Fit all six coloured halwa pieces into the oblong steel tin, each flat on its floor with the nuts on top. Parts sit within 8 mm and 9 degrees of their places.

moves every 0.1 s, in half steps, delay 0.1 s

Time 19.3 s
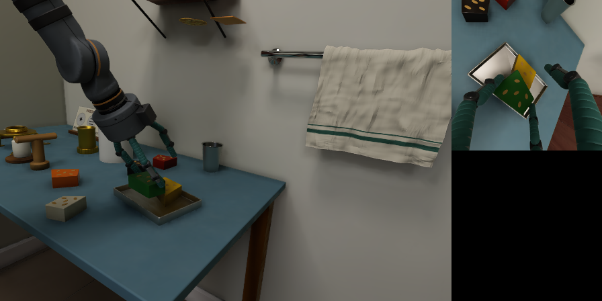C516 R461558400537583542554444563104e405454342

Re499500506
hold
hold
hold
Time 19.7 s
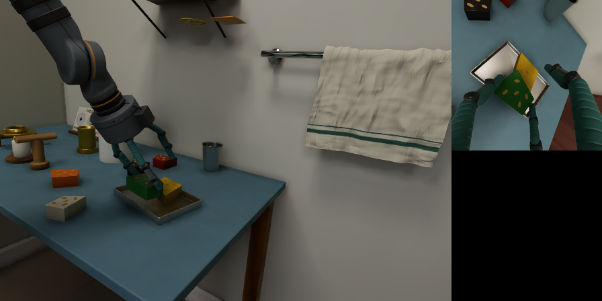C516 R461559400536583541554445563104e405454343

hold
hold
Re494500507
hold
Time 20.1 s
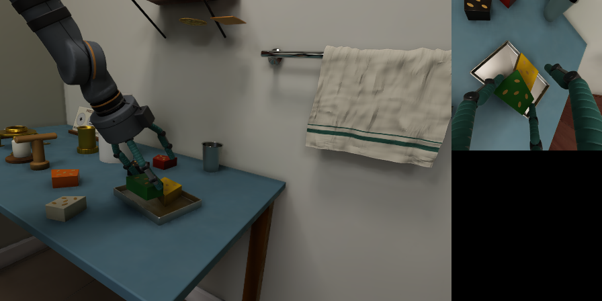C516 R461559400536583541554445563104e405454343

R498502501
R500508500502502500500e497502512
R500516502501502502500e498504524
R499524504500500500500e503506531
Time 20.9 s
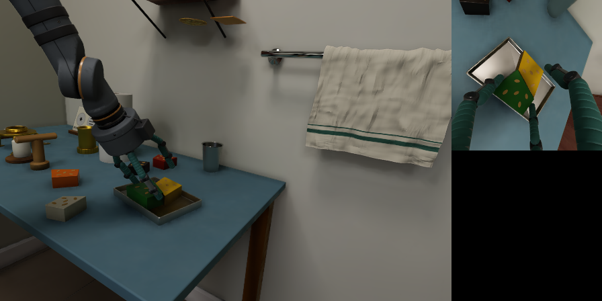C516 R461567400536583542555445563104e405457353

R499510496
R500504498
hold
hold
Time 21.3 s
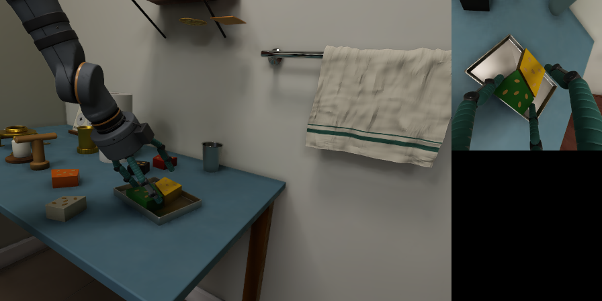C516 R460568400536583542555445563104e405458353

R500502500500500500505
hold
hold
hold
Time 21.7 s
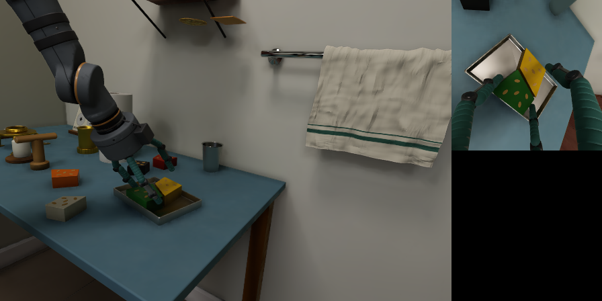C516 R460569400536583542555445563109e405458354

hold
hold
R500494500
R498488500
R494482507500498502500e490492491
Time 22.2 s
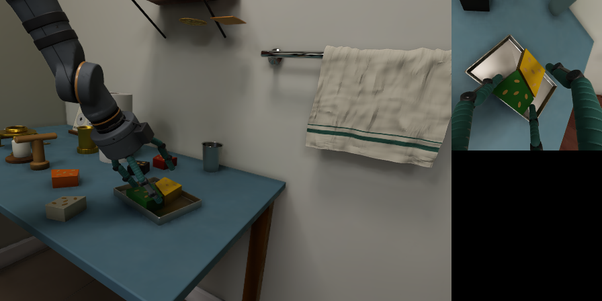C516 R460567400536583542555445563109e404457353

R492478519498494501500e492490492
R487482530496490501500e501492496
R480490541495486503500e510496500
R475494548495482503473e513500505
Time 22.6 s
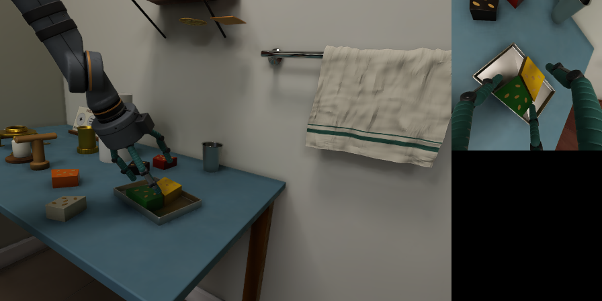C516 R457563406532585542551447568109e404456352

R474498551495480503500
R473498555495480503500
R468498560493478503500
R464500566494476501500
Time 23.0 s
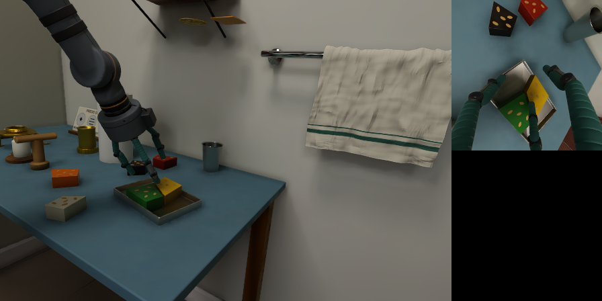C516 R451563418524587542540451578087e404457358

R463500571496474501500
R464500574495472503500
R464500574495472503500
R462502575498472501500
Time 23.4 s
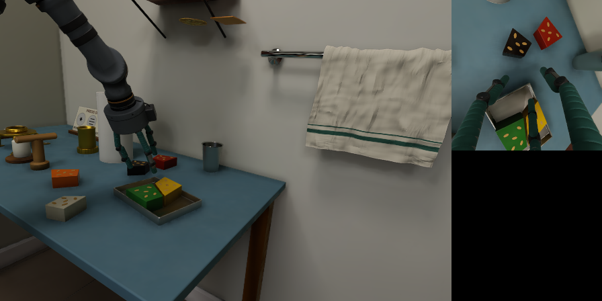C516 R443564434514590542524456587082e405461367

R460502575500472502500
R462504573500472502500
R469504565501476502500
R473504553501480502500
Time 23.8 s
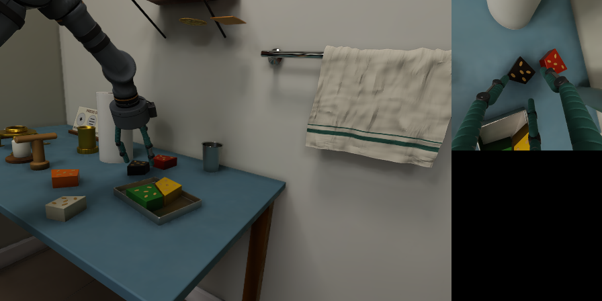C516 R435565450504591542506458590082e407466376

R481502537502486500500
R491500521502492500500
R498500510
hold
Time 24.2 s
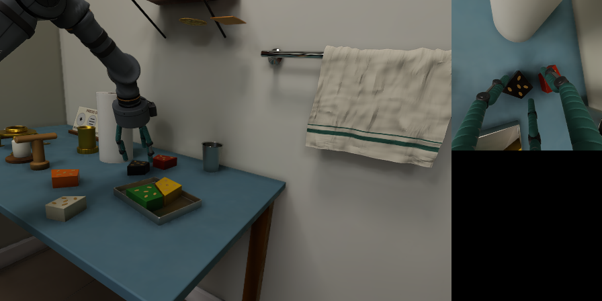C516 R433565456501590543500457590082e408469380

hold
hold
R500504500502500500497
R500510500
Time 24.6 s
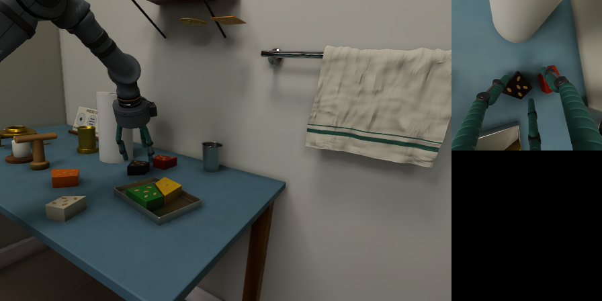C516 R433565456501590543500457590080e408469380

R500518500
R498522500
R498518500
R500510500
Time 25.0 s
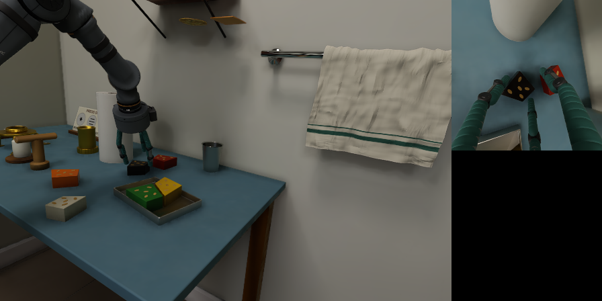C516 R432569456501590544500456590079e408470381

hold
hold
R500500500500500500486
hold
hold
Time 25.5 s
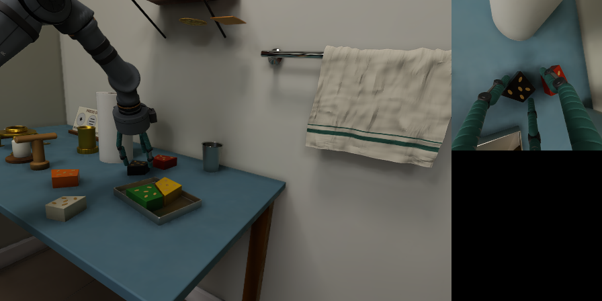C516 R433570456501590544500456590077e409470381

hold
hold
hold
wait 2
R500492500
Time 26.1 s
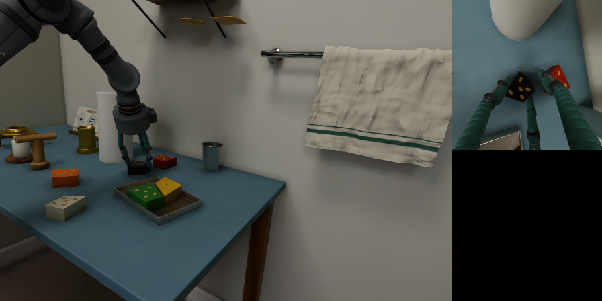C516 R433570456501590544500456590067e409470381

R500480500
R504464493500494500500
R510454482500484500500
R521456462500468500500
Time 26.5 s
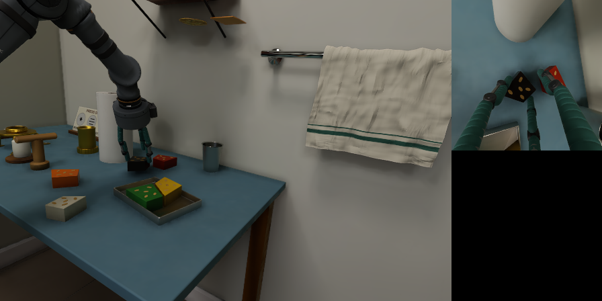C516 R434563454498590544495456590067e409467378

R532466444500452500500
R538480433501442502500
R541492429501438502500
R539500427500438502500
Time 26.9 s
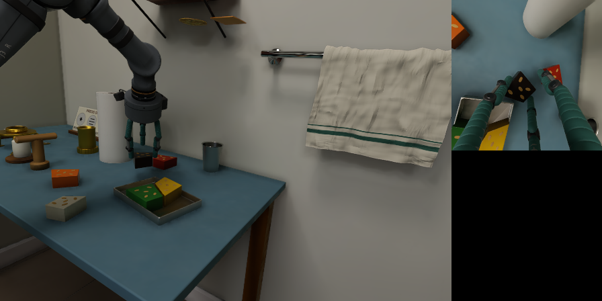C516 R441558440482590540460456581067e422466370

R539502427500438500500
R536506434500444500500
R531506446500454500500
R519506463500470502500
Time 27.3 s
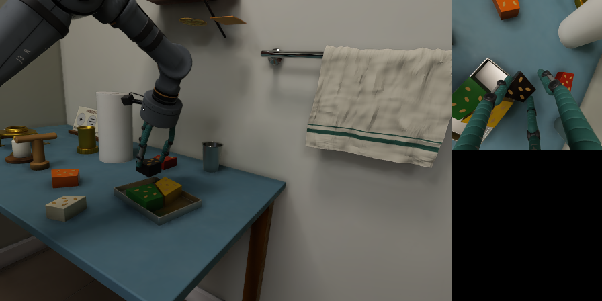C516 R449559426468590529430457557067e435469366

R511504480500484502500
R504502493
R500502498500498500500
hold
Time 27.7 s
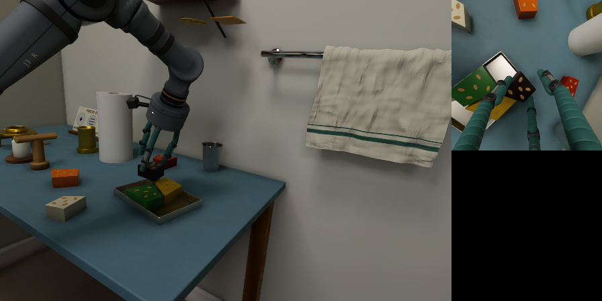C516 R450560423465590526426456552067e438470366

hold
hold
R498500500499500498500
hold
R498502500
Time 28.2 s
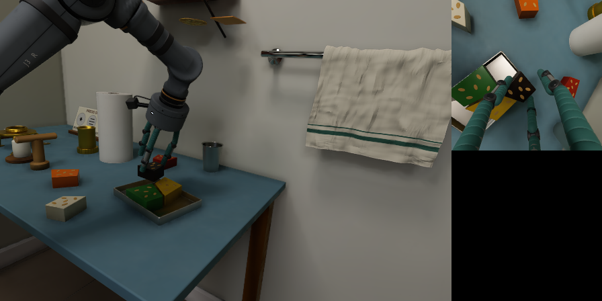C516 R450560423466590526426457552067e437470366

R500506500
R500514498500498500500
R500522498
R500528500
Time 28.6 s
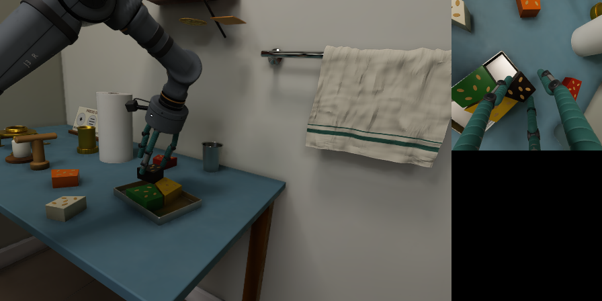C516 R450563423466591525425457551067e438471367

R500528500
R500524502
R499518504
R500510502
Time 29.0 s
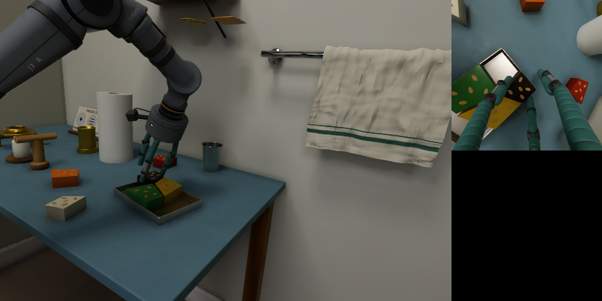C516 R450568424466590525426457551067e439473368

hold
hold
R500500500500500498505
hold
hold
